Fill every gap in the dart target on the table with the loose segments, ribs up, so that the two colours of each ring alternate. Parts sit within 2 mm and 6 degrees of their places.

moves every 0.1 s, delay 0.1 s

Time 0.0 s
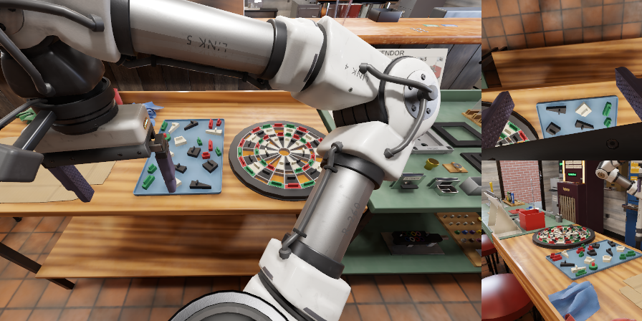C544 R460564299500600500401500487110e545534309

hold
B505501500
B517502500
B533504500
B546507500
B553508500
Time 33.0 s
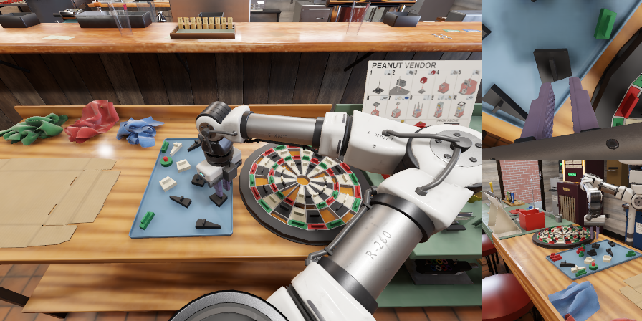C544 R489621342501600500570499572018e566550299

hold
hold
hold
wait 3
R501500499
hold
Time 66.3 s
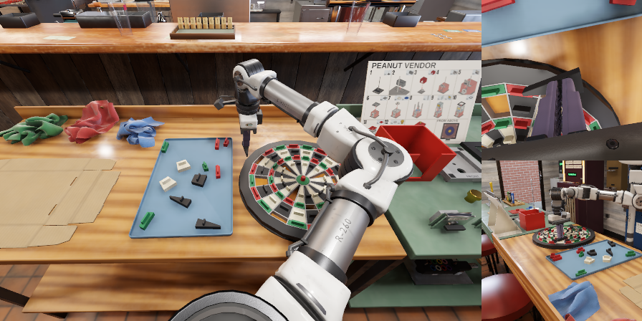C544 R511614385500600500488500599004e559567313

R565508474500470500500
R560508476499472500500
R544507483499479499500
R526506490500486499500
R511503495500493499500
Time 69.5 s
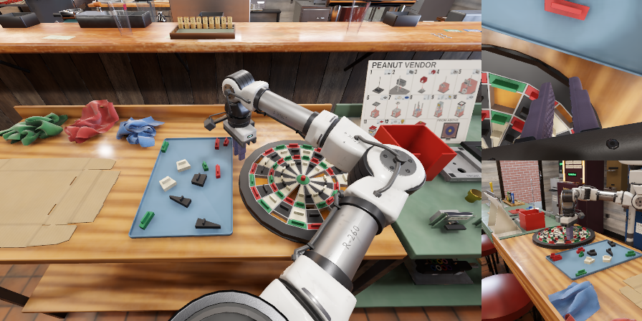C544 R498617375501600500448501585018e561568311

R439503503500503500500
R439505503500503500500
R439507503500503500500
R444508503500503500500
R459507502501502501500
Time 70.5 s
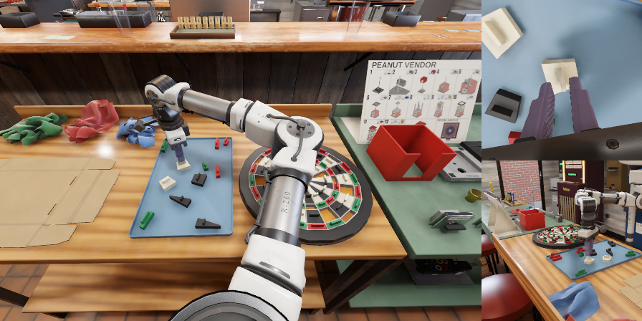C544 R452621377501600500455500589018e529568331

R501508500
R500515500
R500515500
R500510500500501500482
R501505500
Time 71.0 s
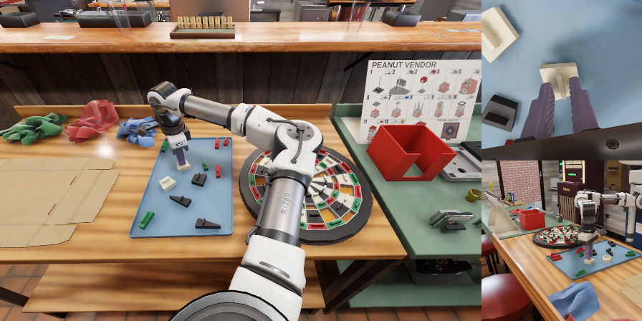C544 R453626377501600500455500589018e529570331

R500503500
hold
hold
hold
hold
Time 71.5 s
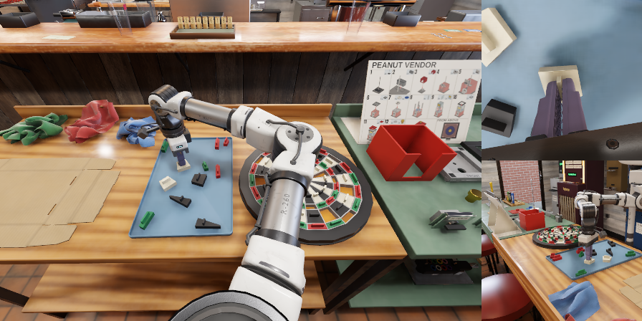C544 R453627377501600500455500589004e530571331

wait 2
R500487500
R502475500500501500500
R510471497500509500500
R520475495500519500500e517490492
R532482491500529500500
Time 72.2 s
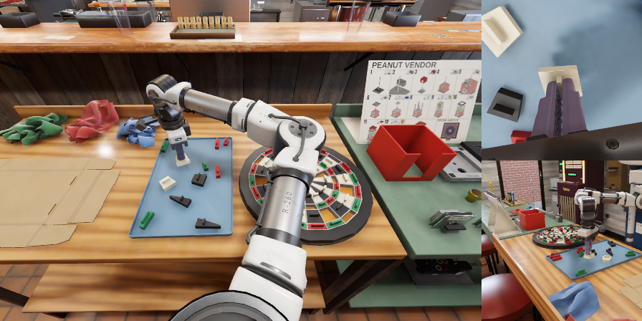C544 R456618377501600500464500593004e533566329

R540489489500536500500
R545495487499538500500
R546499487499539500500
R546500488500539500500
R545500487500539500500
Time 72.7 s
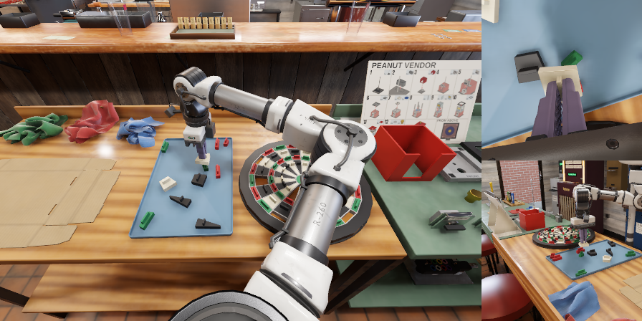C544 R475614371500600500523500597004e549563320

R545500487499539500500
R546501487499540500500
R546504488500540500500
R545506487500539500500
R544507487499538499500
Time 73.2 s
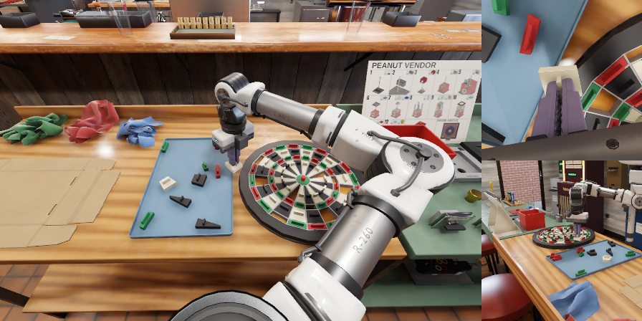C544 R500615364500600501583500556004e567561303

R542508489499537499500
R531508492500528500500
R518506495500518500500
R507503498500509500500
hold
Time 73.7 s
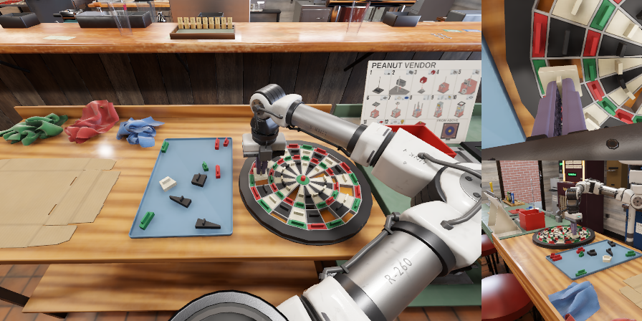C544 R519619358500600500600500501004e576560289

hold
R501508500e501507501
R502515500500500499500e502511501
R502517500e501510502
R500515500500501500500e501507501
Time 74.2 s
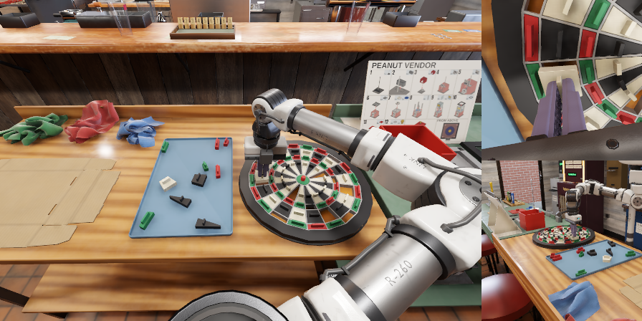C544 R519622358501600500600499500004e577562289

R500511500
R501508500500500500514
R500504500
hold
hold
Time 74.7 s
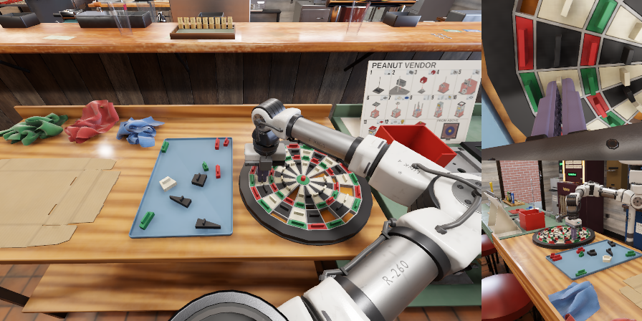C544 R519627358501600500600499500011e577565290

hold
hold
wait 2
R500490500
R498481501
R488478504500499500500
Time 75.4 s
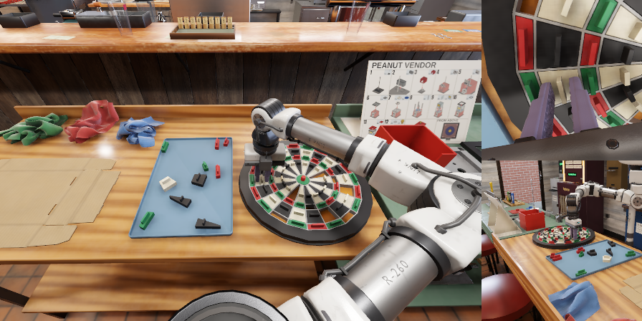C544 R519626358501600500600499500018e577564289

R474482508500498500500
R457490513500497500500
R445498517500496500500
R440504518500495500500
R444507517500495500500
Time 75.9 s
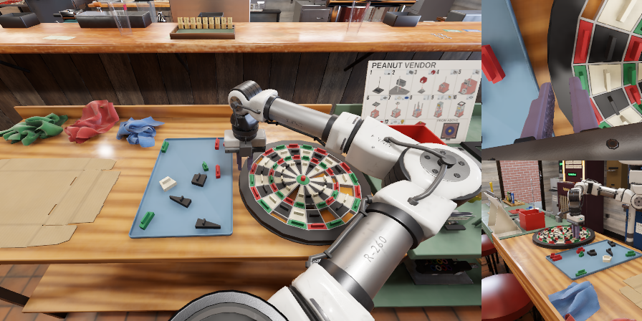C544 R499619365501600500600499505018e563559307

R459506513
R475505508500498501500
R490503503
hold
R500500500
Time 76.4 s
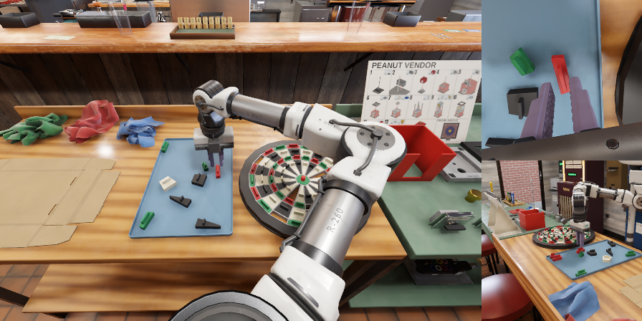C544 R484621370500600500600500510018e555561315

hold
R500501500
R501508500
R501515500
R501514500
R500510500501500500482
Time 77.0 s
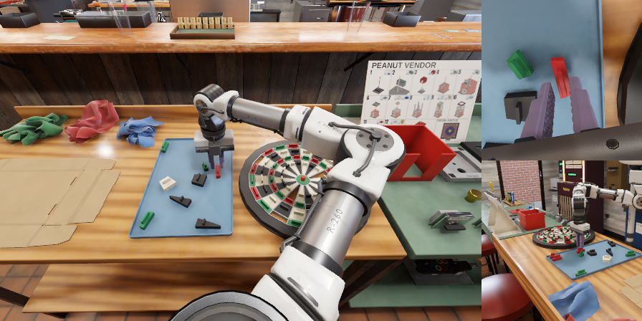C544 R484625370500600500600500510018e555562315

R500505500
R500502500
R500501500
hold
hold
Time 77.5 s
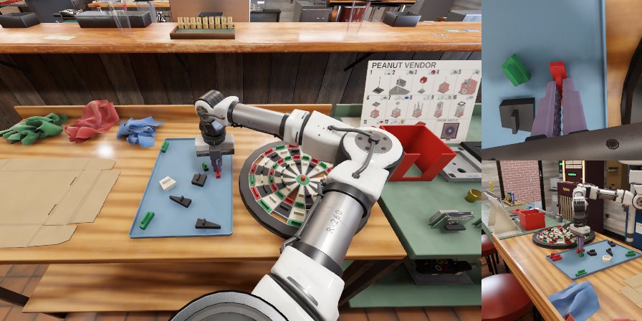C544 R484627370500600501600500510004e555563315

hold
hold
R500488500
R502475498
R509470491500495500500
R518474482500488500500
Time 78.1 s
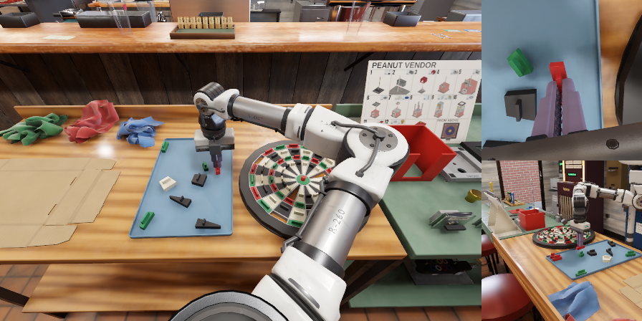C544 R484621369500600501599500510004e555561315

R530482471499482500500e529497471
R540490462499479500500e537503461
R544496457499477500500e539507454
R544500457500477499500
R544503457500477499500
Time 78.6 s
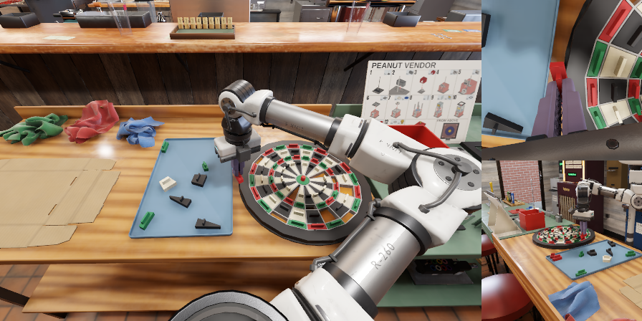C544 R503614351500600501589500545004e571559297

R544506457499476500500
R544508458499476500500
R541509461499478500500
R530508471499483499500
R517506482499489499500
